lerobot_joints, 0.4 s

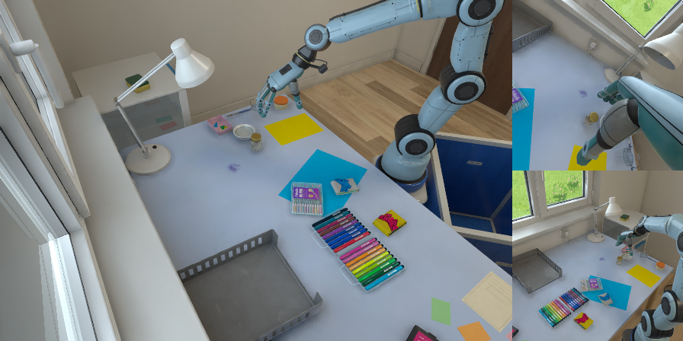R joints -3 -18 21 111 29 37 -48, 733 97 207, -1 0 -100, 85 52 -1, 114, tips 18 -13 147, 25 124 148, 5 125 149, -15 125 145, -33 123 122. Camera 567 1114 903, 18 -70 -70, -97 -24 -1
{"j1.pos": -2.6, "j2.pos": -18.4, "j3.pos": 21.1, "j4.pos": 111.1, "j5.pos": 29.0, "j6.pos": 36.6, "j7.pos": -47.8, "grip.pos": 100, "thumb_x.pos": 17.8, "thumb_y.pos": -12.7, "thumb_z.pos": 147.0, "index_x.pos": 25.1, "index_y.pos": 124.1, "index_z.pos": 148.4, "middle_x.pos": 4.7, "middle_y.pos": 124.7, "middle_z.pos": 149.1, "ring_x.pos": -14.9, "ring_y.pos": 125.1, "ring_z.pos": 144.7, "little_x.pos": -33.4, "little_y.pos": 123.0, "little_z.pos": 122.4}

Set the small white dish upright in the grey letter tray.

{"j1.pos": 5.0, "j2.pos": -6.0, "j3.pos": 24.8, "j4.pos": 98.3, "j5.pos": 41.6, "j6.pos": 48.4, "j7.pos": -80.3, "grip.pos": 100, "thumb_x.pos": 17.7, "thumb_y.pos": -12.6, "thumb_z.pos": 147.0, "index_x.pos": 25.1, "index_y.pos": 124.1, "index_z.pos": 148.4, "middle_x.pos": 4.7, "middle_y.pos": 124.6, "middle_z.pos": 149.1, "ring_x.pos": -14.9, "ring_y.pos": 125.1, "ring_z.pos": 144.7, "little_x.pos": -33.4, "little_y.pos": 122.9, "little_z.pos": 122.4}
